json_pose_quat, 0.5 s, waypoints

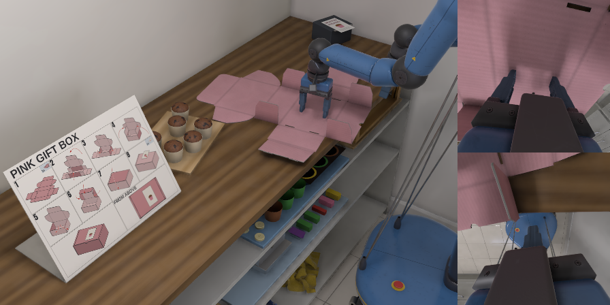R 285 -98 48, 16 -1 -99, -5 -100 0, 0. L 482 51 15, 0 0 -100, -100 5 0, 71. Base. Camera 38 1744 1105, 33 -74 -59, -91 -41 0
{"right": {"position": [0.285, -0.098, 0.048], "rotation": [0.002, 0.996, -0.026, 0.082], "gripper": 0.000}, "left": {"position": [0.482, 0.051, 0.015], "rotation": [0.000, 0.689, -0.725, 0.001], "gripper": 0.071}, "base": [0.000, 0.000, 0.000]}

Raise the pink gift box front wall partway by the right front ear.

{"right": {"position": [0.303, -0.070, 0.048], "rotation": [0.001, 0.997, -0.018, 0.079]}, "left": {"position": [0.481, 0.052, 0.003], "rotation": [0.002, 0.689, -0.725, 0.001]}}
